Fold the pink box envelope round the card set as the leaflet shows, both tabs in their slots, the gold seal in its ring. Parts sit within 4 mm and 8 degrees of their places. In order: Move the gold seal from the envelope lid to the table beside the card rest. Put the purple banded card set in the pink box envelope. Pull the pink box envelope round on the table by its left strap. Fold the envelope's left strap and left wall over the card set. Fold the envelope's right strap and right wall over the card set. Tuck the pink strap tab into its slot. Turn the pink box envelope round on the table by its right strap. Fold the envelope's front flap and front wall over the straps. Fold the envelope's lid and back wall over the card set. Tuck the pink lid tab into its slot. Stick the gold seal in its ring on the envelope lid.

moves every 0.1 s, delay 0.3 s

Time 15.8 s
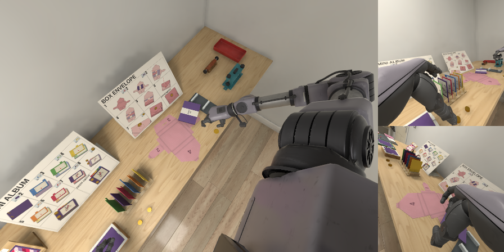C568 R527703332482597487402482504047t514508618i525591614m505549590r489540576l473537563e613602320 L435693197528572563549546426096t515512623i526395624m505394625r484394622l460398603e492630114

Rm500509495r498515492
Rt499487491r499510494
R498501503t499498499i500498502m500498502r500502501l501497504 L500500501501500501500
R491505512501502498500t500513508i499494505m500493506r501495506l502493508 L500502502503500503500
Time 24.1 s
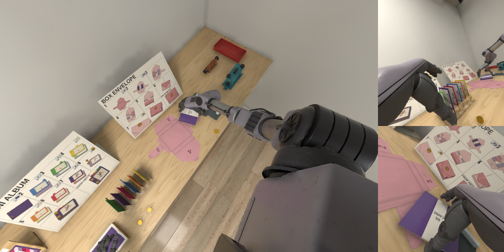C568 R499735368497600500404497527096t515482620i526609623m505612622r483612619l459607600e563642308 L435697201513562577532571437096t515512623i526395624m505394625r484394622l460398603e492637122

hold
Ri501505497
Rt500502501i500495502m500499501r500498501l500498501
Rt500506503i499491503m500495503r501494503l501495503
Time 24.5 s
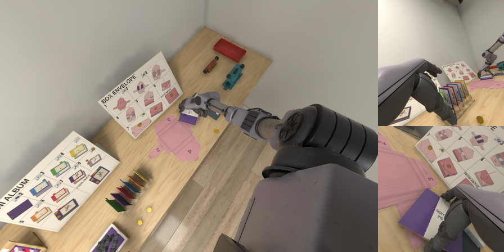C568 R499738368497600501404497527096t515482620i526609623m505612622r483612619l459607600e560642309 L435697201513562577532571437096t515512623i526395624m505394625r484394622l460398603e492637122

Rt500509504i499488502m500492503r501491503l502493504
Rt500501500i500499500m500489502r501490502l502492505
Rm500489501r501489500l501493504
Ri500501500m500495500r500501500
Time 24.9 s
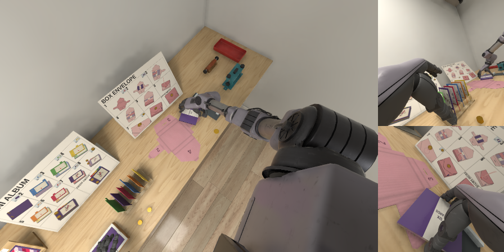C568 R499738368497600501404497527096t515483621i526606624m505610623r484610620l460605601e560642309 L435697201513562577532571437096t515512623i526395624m505394625r484394622l460398603e492637122

Rt500510504i499493502m500501500r500499500
Rt500515505i499491502m500501500
Rt500518505i499490502m500499500
Ri499492502m500497501
